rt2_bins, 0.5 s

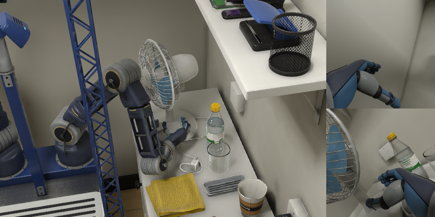R 119 -519 110, 100 1 -1, 1 -100 6, 55, tips 13 6 104, 18 72 105, 4 73 105, -10 73 102. L 543 65 451, -19 -97 -15, -89 24 -40, 81, tips 13 10 103, 18 -89 104, 3 -89 105, -11 -90 102. Camera -1268 -312 1255, 79 -10 -61, -16 -98 -6

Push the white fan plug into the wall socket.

0 63 130 124 142 179 80 82 128 128 128 128 128 128 128 128 128 128 128 128 128 128 128 128 128 128 0 128 128 128 128 128 128 128 128 128 128 128 128
